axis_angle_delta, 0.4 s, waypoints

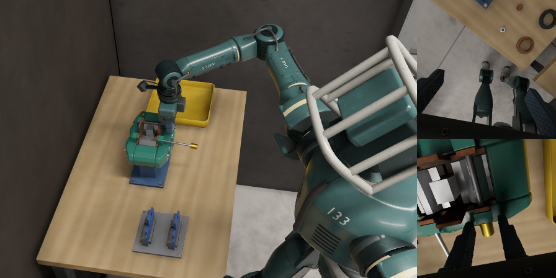R 325 -521 156, -1 -1 -100, -40 -91 1, 31. L 400 196 326, 0 0 -100, 0 -100 0, 110. Base. Camera 531 460 1243, -21 -62 -75, -96 28 4

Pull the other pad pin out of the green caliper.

right position: 0.0 0.0 0.0; rotation: 0.12 -0.99 0.01 0.4; gripper: 0.0
base: 0.0 0.0 0.0
